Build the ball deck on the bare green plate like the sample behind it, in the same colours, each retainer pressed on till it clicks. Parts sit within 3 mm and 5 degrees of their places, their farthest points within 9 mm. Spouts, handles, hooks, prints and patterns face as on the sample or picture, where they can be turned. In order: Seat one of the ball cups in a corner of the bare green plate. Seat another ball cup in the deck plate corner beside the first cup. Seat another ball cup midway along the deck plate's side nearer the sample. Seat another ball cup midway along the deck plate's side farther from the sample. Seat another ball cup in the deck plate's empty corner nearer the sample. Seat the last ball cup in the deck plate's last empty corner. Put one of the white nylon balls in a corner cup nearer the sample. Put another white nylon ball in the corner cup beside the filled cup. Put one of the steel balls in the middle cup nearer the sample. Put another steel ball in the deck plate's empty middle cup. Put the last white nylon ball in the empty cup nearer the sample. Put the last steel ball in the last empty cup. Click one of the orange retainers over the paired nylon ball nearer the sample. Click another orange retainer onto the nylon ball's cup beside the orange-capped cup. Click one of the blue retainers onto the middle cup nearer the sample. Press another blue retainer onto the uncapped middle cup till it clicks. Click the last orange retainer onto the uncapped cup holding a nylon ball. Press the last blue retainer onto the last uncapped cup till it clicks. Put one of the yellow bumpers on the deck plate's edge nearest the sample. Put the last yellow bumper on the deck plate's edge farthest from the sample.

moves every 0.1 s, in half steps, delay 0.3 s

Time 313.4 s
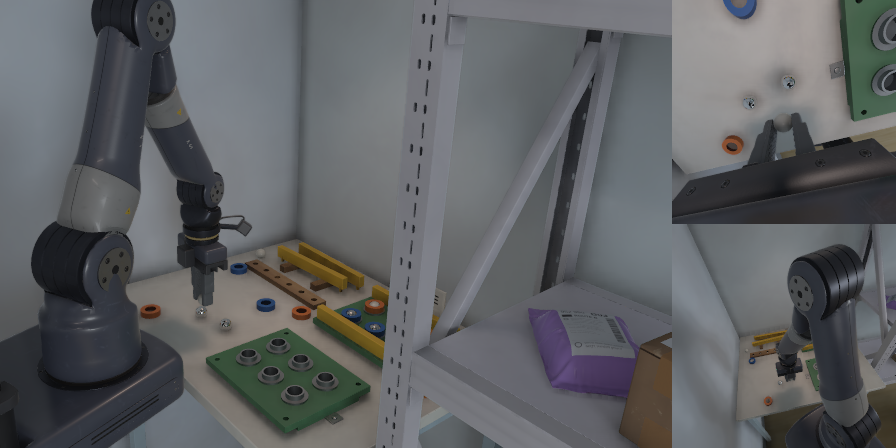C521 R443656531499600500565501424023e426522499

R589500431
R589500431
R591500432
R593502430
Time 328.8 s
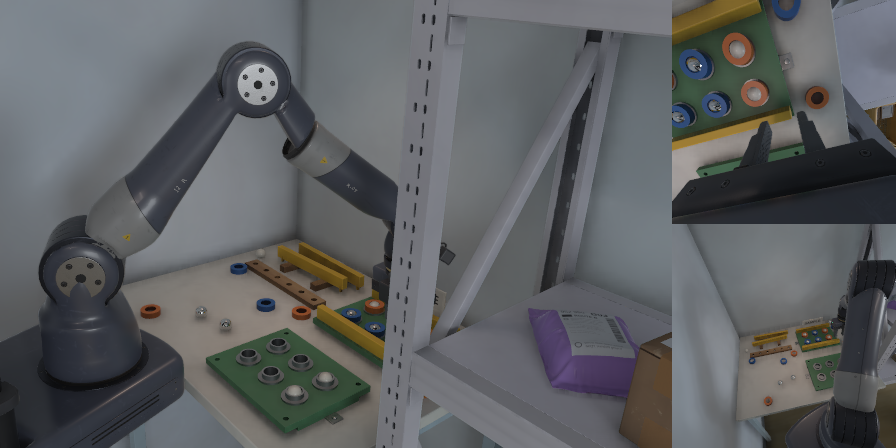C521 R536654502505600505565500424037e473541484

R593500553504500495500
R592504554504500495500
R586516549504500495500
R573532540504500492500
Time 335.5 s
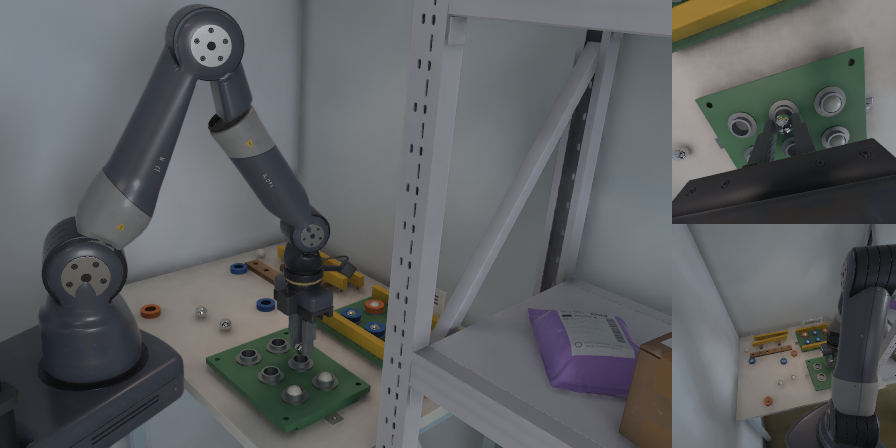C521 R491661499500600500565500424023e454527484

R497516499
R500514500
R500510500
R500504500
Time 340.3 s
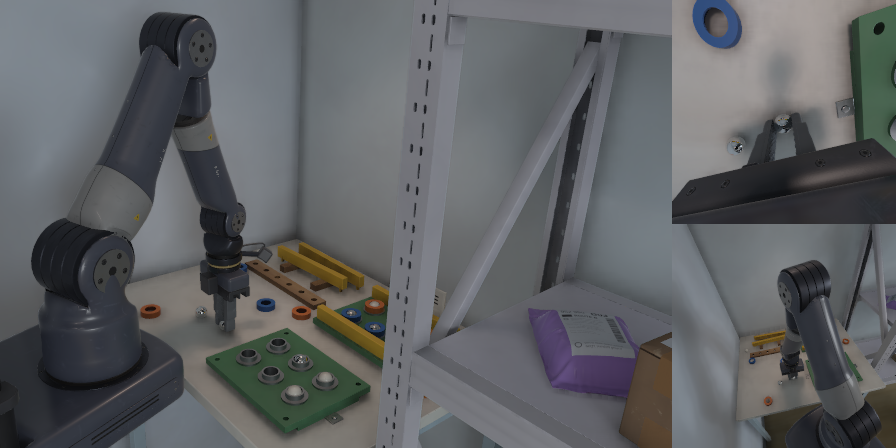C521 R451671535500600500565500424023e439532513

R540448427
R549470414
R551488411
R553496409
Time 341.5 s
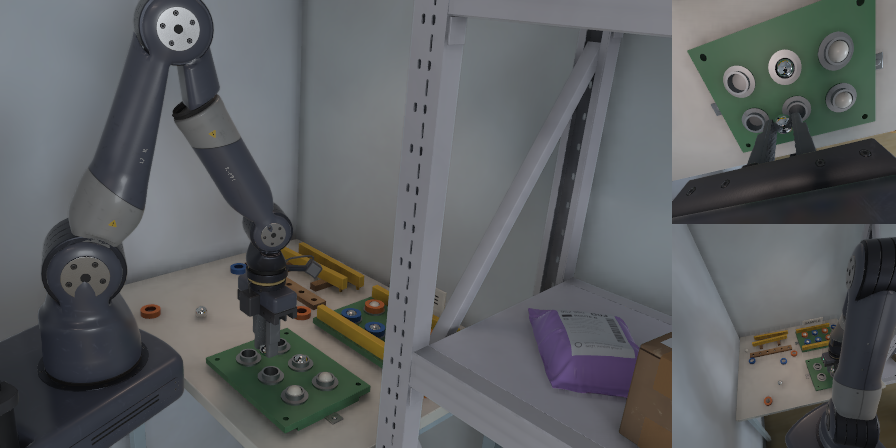C521 R477659491500600501565501424023e445522480

hold
hold
R498508501
R498514501
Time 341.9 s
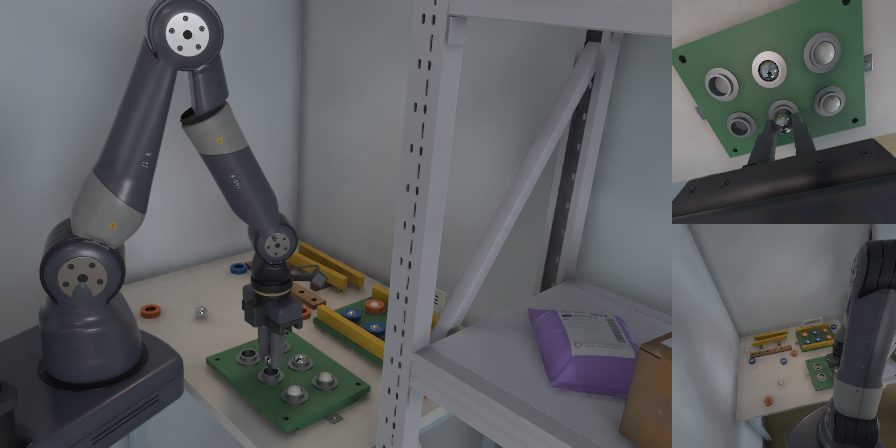C521 R479661489500600500565500424023e449524479

R500516500
R500516500
R500514500
R500510500
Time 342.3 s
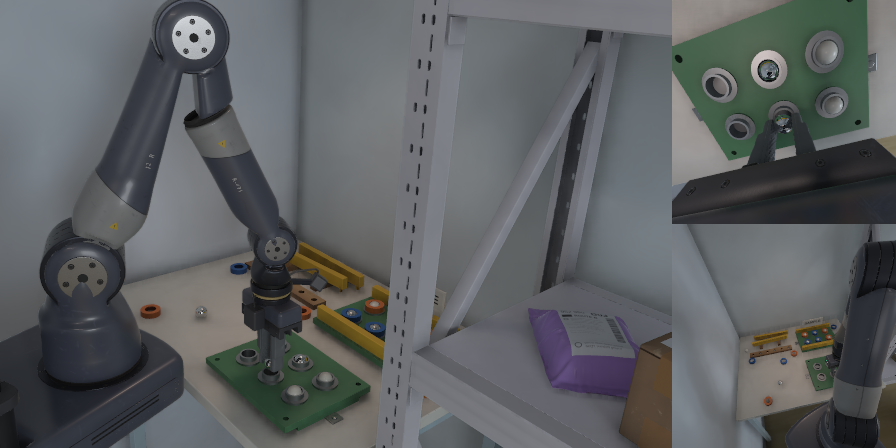C521 R478663489500600500565500424023e450525480

R499506498
hold
hold
R499502498500500500514
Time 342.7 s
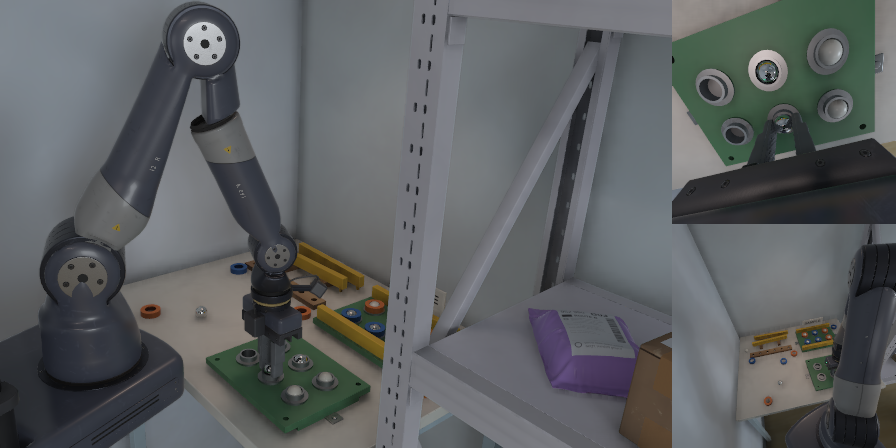C521 R479665489500600500565500424023e454526481

hold
hold
hold
R499484503
R498454508
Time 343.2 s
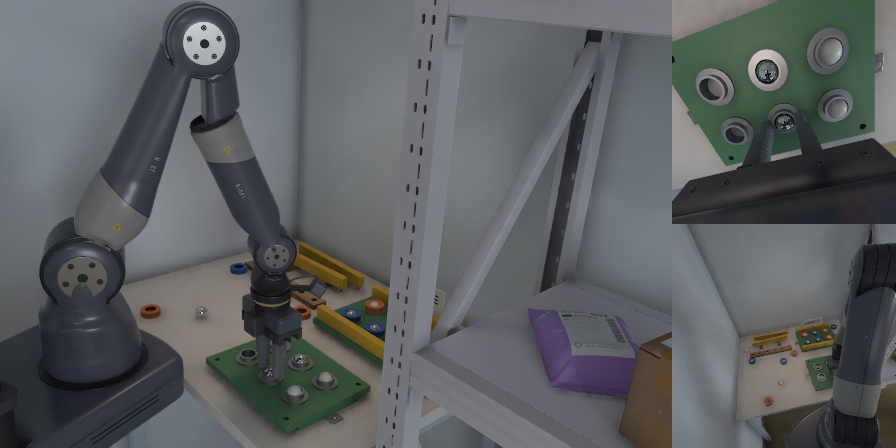C521 R478665489500600500565500424036e454526481

R495446532500496500500
R489464570500488500500
R485484597500478500500
R485494607500472500500
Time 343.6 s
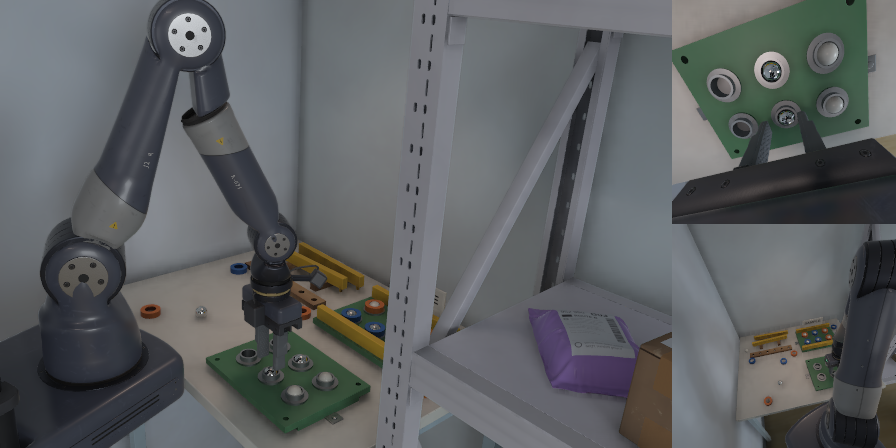C521 R478659490500600500565500424037e449524480

R485500607500470500500
R485502607501468502500
R485500607501468502500
R486500608503468501500
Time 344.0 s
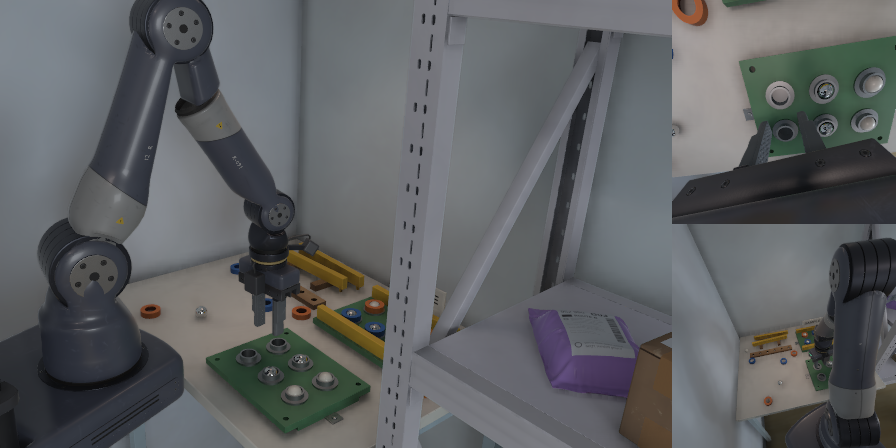C521 R475656511500600499577499437037e442523487

R485500607502468499500
R483500608500466500500
R483500608501466502500
R486500605503468501500
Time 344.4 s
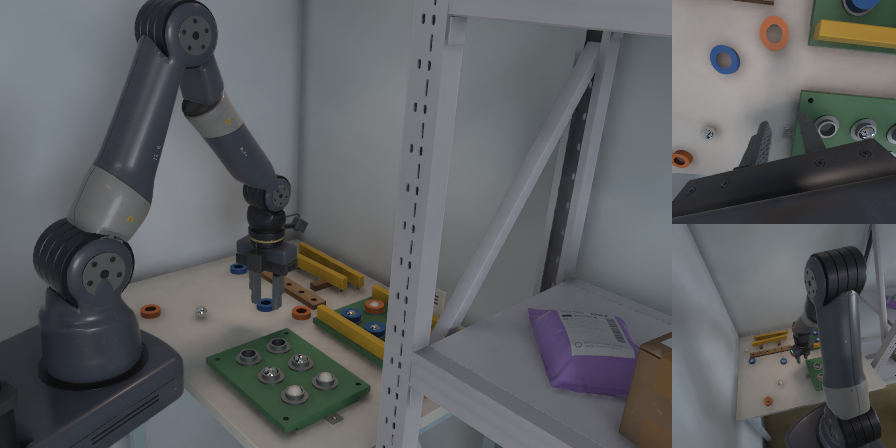C521 R472656534500600500590500457037e442526499

R486500605503470501500
R484500605500468500500
R484500605500468500500
R485500607503468501500
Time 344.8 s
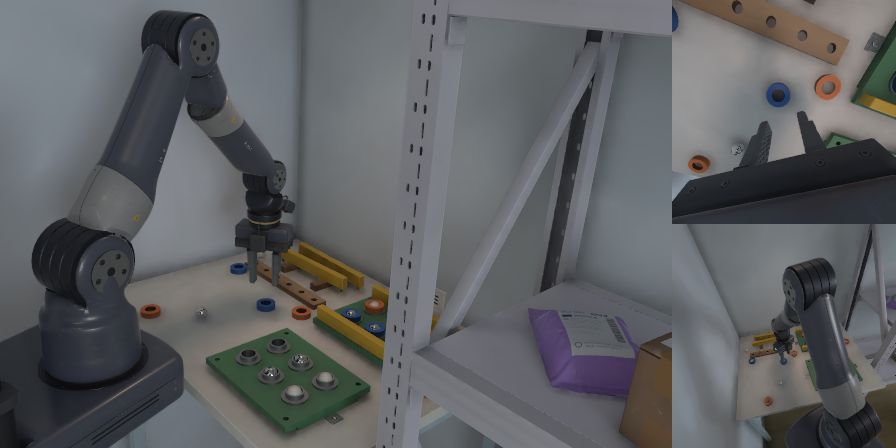C521 R469656558500600500598500481037e440531511

R485498604503468501500
R485498604500468500500
R485500604500468500500
R485500604502468499500
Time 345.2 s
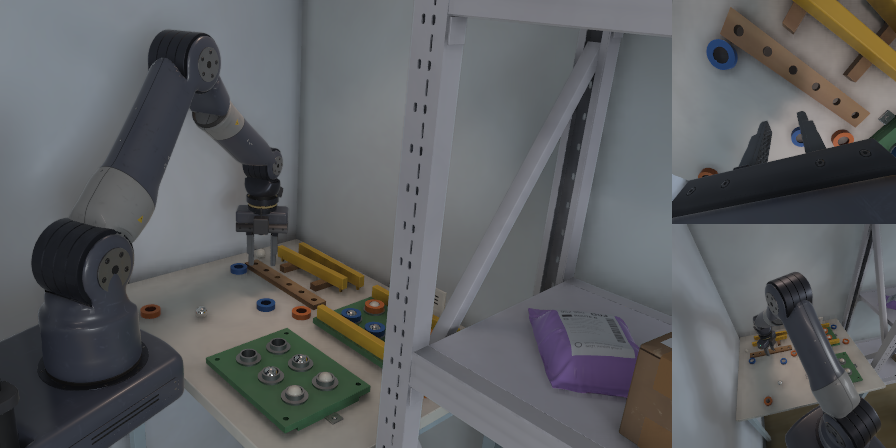C521 R465656582500600500600500505037e439540524

R485500604503470501500
R485502604503470501500
R487512595502468499500
R488522583502468499500
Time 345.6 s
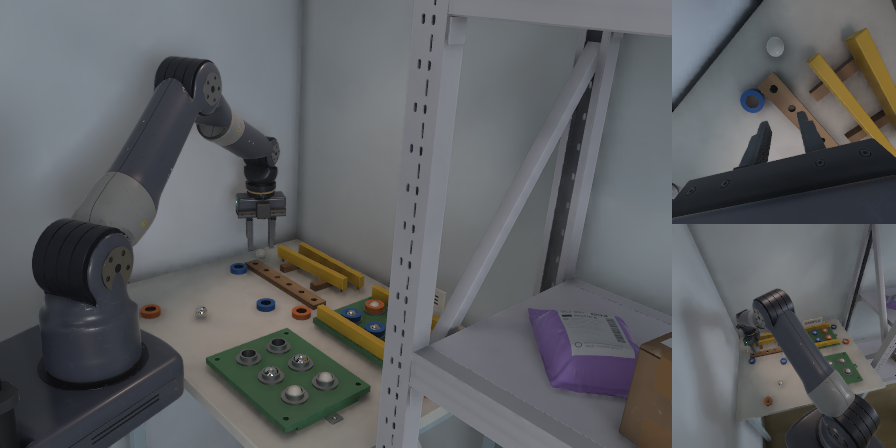C521 R462656605500600499596500530037e437552536

R493526558502472499500
R497520528503478501500
R500510507503486501500
hold
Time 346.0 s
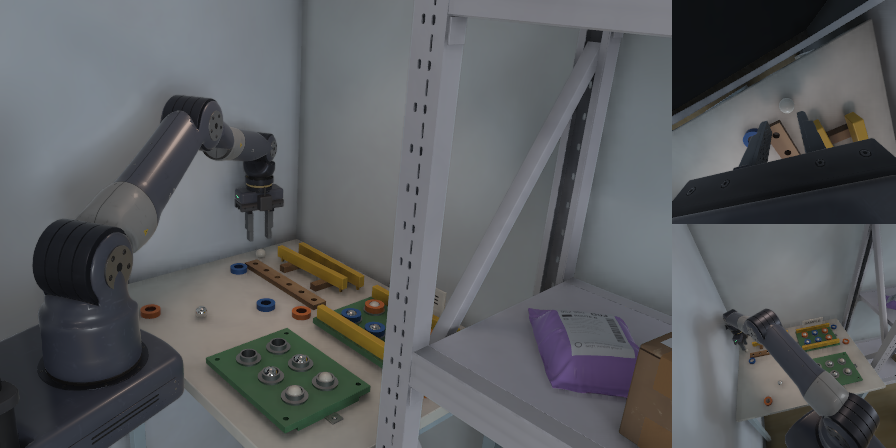C521 R459660625500600499586500551037e436571548

R502500499500500500500
R502498499
hold
R503510493
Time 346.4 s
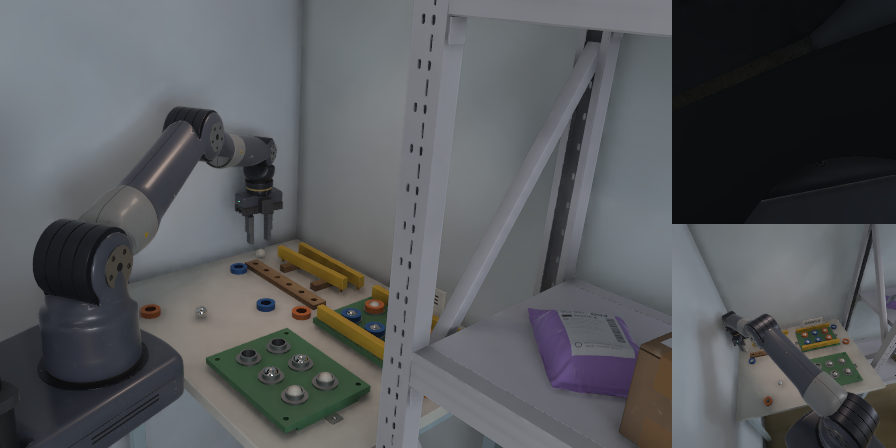C521 R458663627500600500581500558037e436577550

R508530487
R510540486
R504534492
R499522496
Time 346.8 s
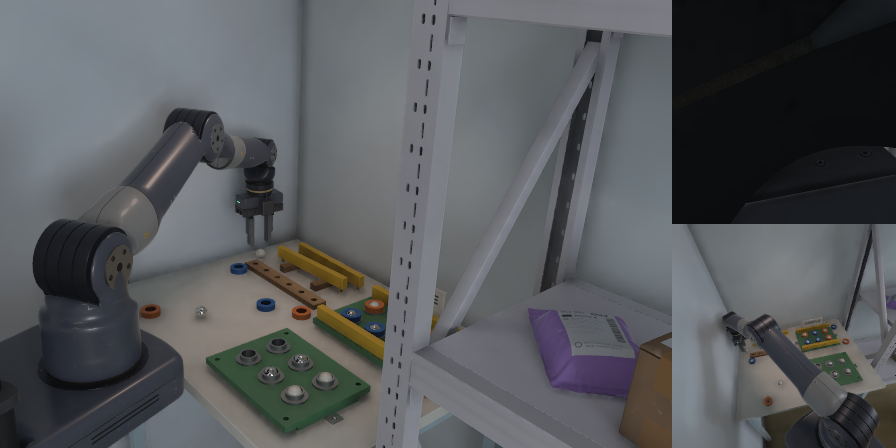C521 R459665627500600500581500558037e436577550

hold
hold
hold
hold
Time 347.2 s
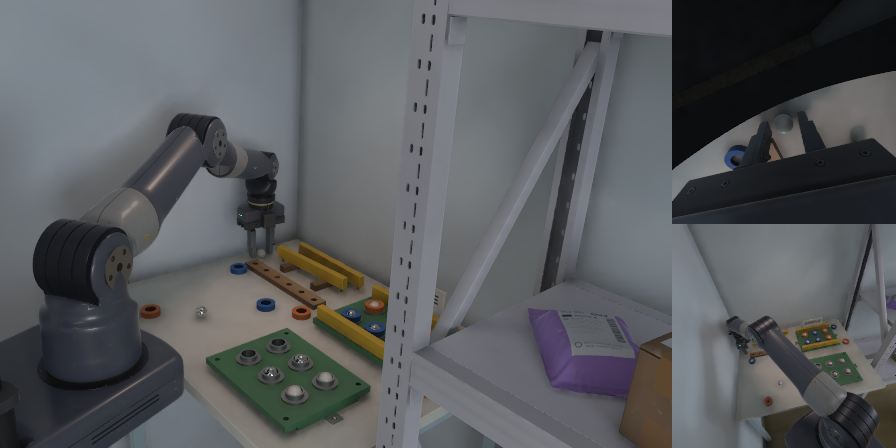C521 R460672625500600500581500558037e437580551

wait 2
R501496497
hold
R501498497
hold
R501498497500500500463
hold
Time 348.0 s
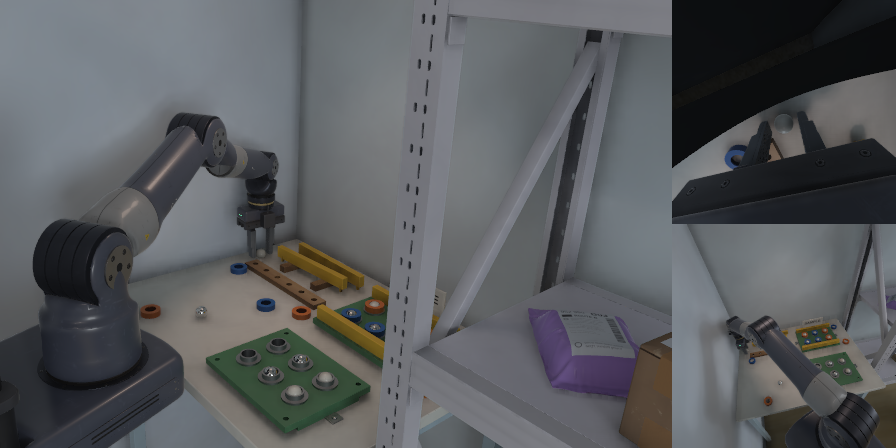C521 R460671625500600500581500558037e437580551

hold
hold
hold
hold
R501494497
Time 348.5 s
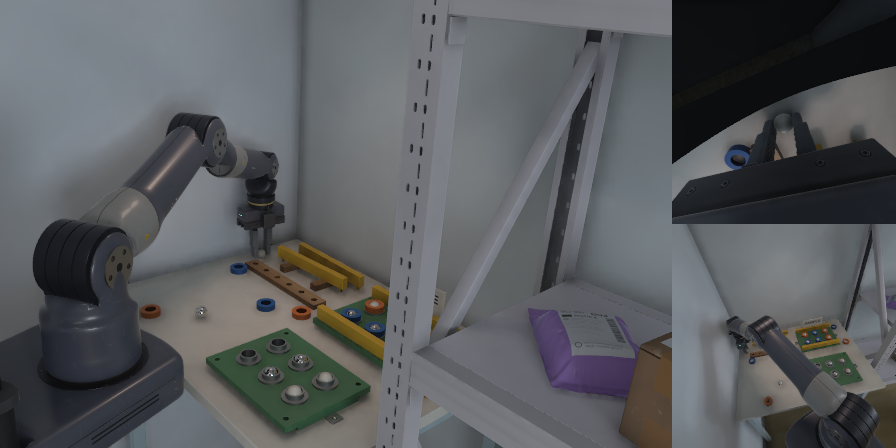C521 R460671625500600500581500558023e437580551

R501468497
R501438494500502500500
R504422473500510500500
R508424447500520500500
R515446418500530500500
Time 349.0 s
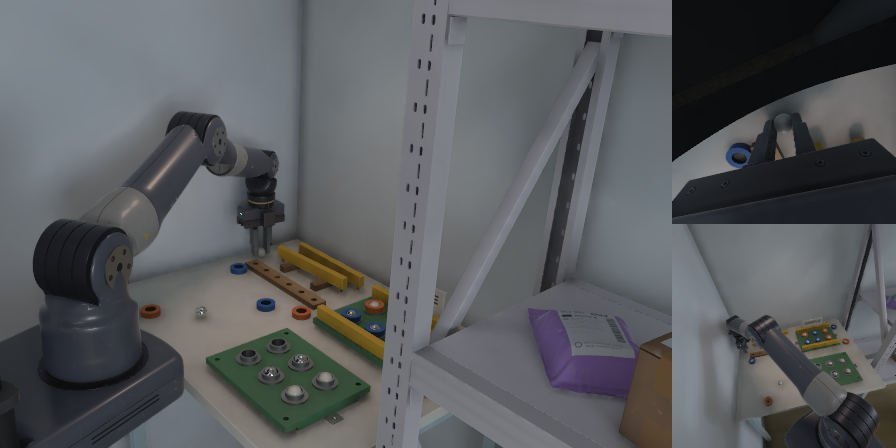C521 R460669625500600500581500558023e437578550

R519478398500536500500
R520494390500538500500
R519498388498538501500
R519498388498538501500
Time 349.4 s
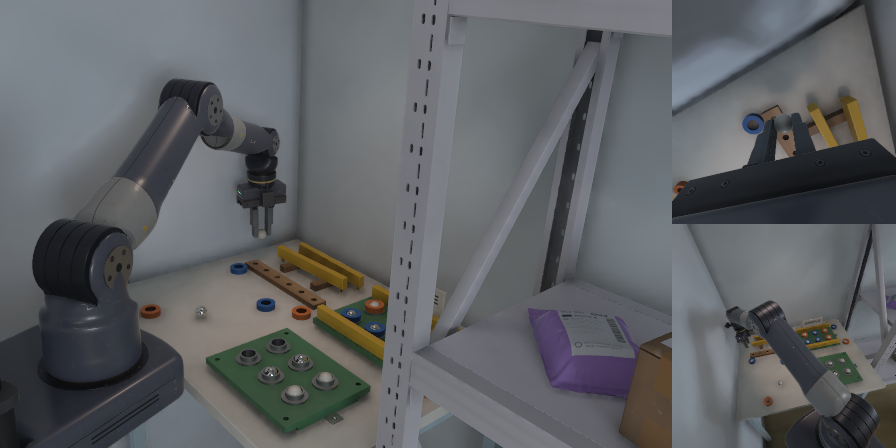C521 R462654615500600500589500546023e437560542

R519498388500538500500
R519498388500538500500
R520498386498538501500
R519500388498538501500
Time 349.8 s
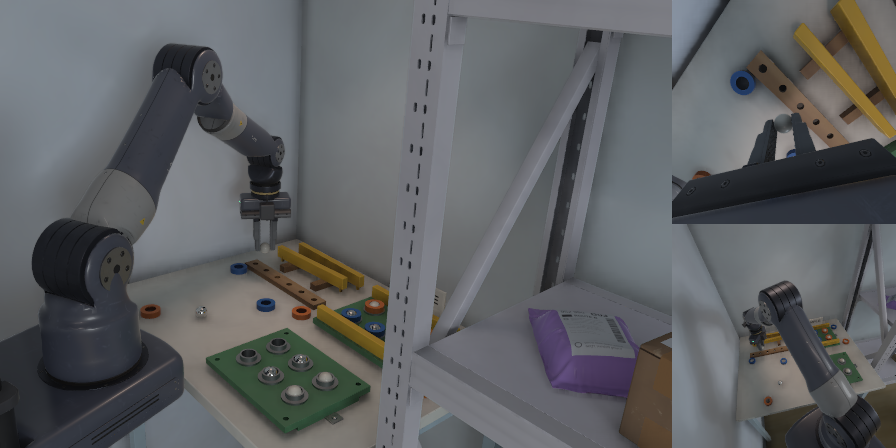C521 R466654591500600500598500518023e439544529

R519500388500538500500
R518498390500538500500
R518498390500538500500
R520498390497536499500
